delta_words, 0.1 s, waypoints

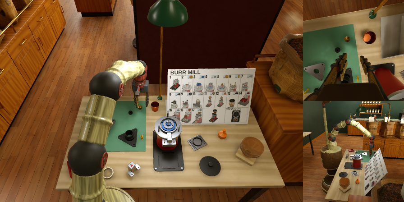R -71 952 832, 1 100 -2, 99 -1 -11, 46. Base. Camera 1084, -1 75 67, 100 1 0

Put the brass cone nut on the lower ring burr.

R left 13 down 26 away 33 tipaway 1 ccw 4 B500499500
